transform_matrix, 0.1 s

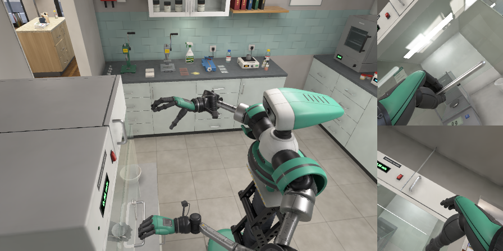R 510 -49 1537, 81 25 -53, 53 7 84, 96, tips 15 -12 123, 21 106 124, 4 106 125, -12 107 121, -28 104 102. L 628 195 1148, 81 1 -58, -58 0 -81, 0, tips 15 -41 125, 21 -55 126, 4 -51 126, -13 -57 122, -28 -60 110. Camera 525 748 2081, -12 -80 -59, -99 13 2
right matrix: -0.244 0.535 0.809 0.510 0.967 0.068 0.246 -0.049 0.077 0.842 -0.533 1.537; gripper: 0.096; thumb: 0.015 -0.012 0.123; index: 0.021 0.106 0.124; middle: 0.004 0.106 0.125; ring: -0.012 0.107 0.121; little: -0.028 0.104 0.102
left matrix: 0.004 -0.584 0.812 0.628 -1.000 0.002 0.006 0.195 -0.005 -0.812 -0.584 1.148; gripper: 0.000; thumb: 0.015 -0.041 0.125; index: 0.021 -0.055 0.126; middle: 0.004 -0.051 0.126; ring: -0.013 -0.057 0.122; little: -0.028 -0.060 0.110

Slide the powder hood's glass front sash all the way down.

right matrix: -0.244 0.535 0.809 0.510 0.967 0.068 0.246 -0.048 0.077 0.842 -0.534 1.536
left matrix: 0.004 -0.586 0.810 0.628 -1.000 0.000 0.004 0.195 -0.002 -0.810 -0.586 1.103; thumb: 0.018 -0.066 0.111; index: 0.020 -0.037 0.118; middle: 0.005 -0.042 0.121; ring: -0.013 -0.054 0.121; little: -0.027 -0.057 0.109
